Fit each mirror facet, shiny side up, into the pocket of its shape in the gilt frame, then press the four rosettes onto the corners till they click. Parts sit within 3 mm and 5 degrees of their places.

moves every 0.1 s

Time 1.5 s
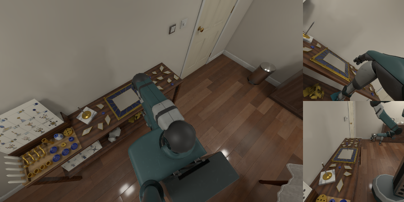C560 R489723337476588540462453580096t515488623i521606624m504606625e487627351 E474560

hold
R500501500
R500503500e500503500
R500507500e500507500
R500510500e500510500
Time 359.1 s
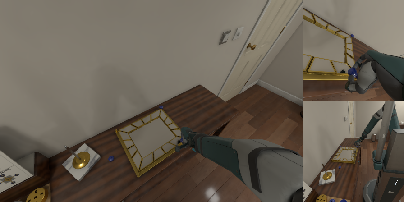C546 R544662326500600500500500600014t517526607i518566608m506545563e550541244 E557546

B438500500
B435500499
B433500499
B433500499
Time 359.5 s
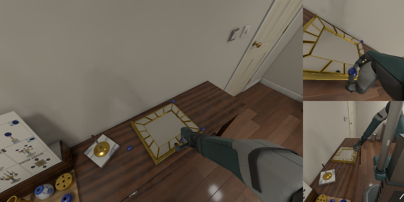C546 R544662326500600500500500600014t517526607i518566608m506545563e551541244 E557546

B433500500
B437500500
B441500500
B448500500
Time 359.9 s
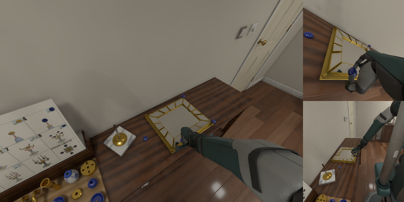C546 R545662327500600500500500600014t517526607i518566608m506545563e548541243 E557546

B455500500
B464500500
B474500499
B485500499
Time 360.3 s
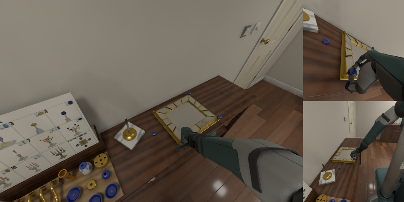C546 R545662327500600500500500600014t517526607i518566608m506545563e549541243 E557546

hold
hold
hold
hold
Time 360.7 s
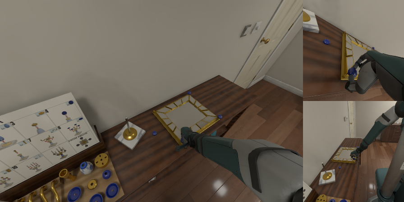C546 R544662327500600500500500600014t517526607i518566608m506545563e548541242 E557546

R500504500t498505498
R501509500
R500510501
R500509501
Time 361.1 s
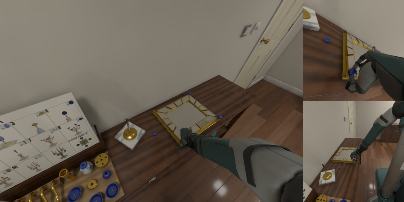C546 R544665327500600500500500600014t516526607i518566608m506545563e548542245 E557546

R500506500
hold
hold
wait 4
R501503500
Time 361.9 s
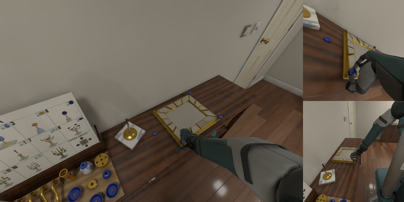C546 R544667327500600500500500600014t516526607i518566608m506545563e548543246 E557546

R501507501
R500508501
R500507500
R500505500
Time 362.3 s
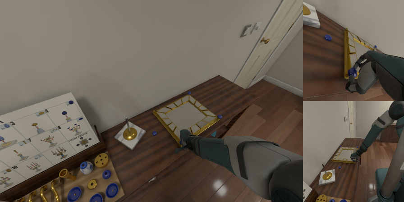C546 R545670327500600500500500600014t516526607i518566608m506545563e548544249 E557546

R501504500
R500504500
R500504500
R500504500
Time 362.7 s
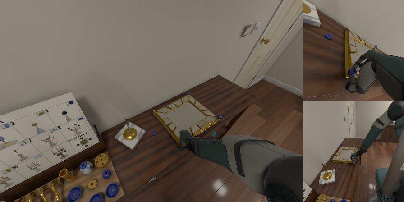C546 R545671327500600500500500600014t516526607i518566608m506545563e548545250 E557546

R500503500
R500503500t501505498
R500503499
hold
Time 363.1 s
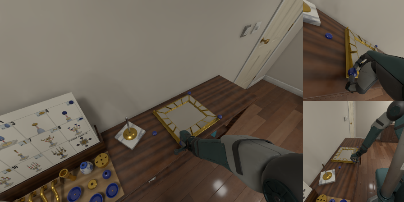C546 R545672327500600500500500600014t516526607i518566608m506545563e548545251 E557546

hold
R500501499
R500499499
R500497499
R500496499
hold
